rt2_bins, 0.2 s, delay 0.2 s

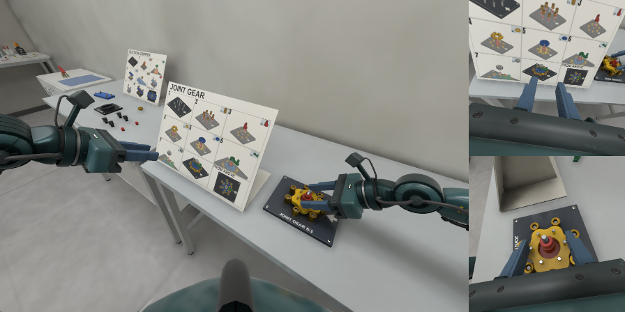R 410 -210 907, 44 63 -64, 82 -57 0, 61. L 430 208 1044, 61 -55 -57, -67 -74 0, 32. Base. Camera 114 0 1296, 77 0 -64, 1 -100 0

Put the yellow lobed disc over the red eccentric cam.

0 128 128 124 128 128 128 136 128 128 128 128 128 128 181 128 128 128
